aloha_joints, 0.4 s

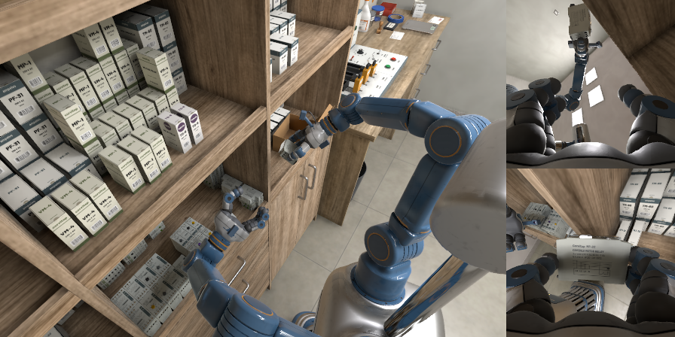R joints 47 -15 1 118 44 56 18, 362 -375 268, 70 34 -63, 14 -93 -35, 82, tips 0 -51 116, 16 53 117, -15 54 118. L joints -7 54 9 90 79 94 92, 433 -132 257, -40 -84 37, 76 -7 65, 70, tips 0 47 116, 15 -46 118, -15 -46 118. Torso joints 154. Camera 231 316 948, 25 -62 -74, -94 -33 -5
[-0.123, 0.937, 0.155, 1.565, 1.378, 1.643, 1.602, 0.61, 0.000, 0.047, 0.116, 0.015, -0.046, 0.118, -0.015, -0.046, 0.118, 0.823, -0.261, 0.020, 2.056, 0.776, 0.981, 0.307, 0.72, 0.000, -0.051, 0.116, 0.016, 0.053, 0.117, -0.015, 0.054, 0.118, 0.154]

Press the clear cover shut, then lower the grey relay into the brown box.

[-0.123, 0.936, 0.155, 1.565, 1.378, 1.642, 1.602, 0.61, 0.000, 0.047, 0.116, 0.015, -0.045, 0.118, -0.015, -0.046, 0.118, 0.875, -0.100, 0.015, 1.864, 0.599, 0.869, 0.395, 0.58, 0.000, -0.030, 0.113, 0.015, 0.035, 0.117, -0.014, 0.036, 0.117, 0.154]
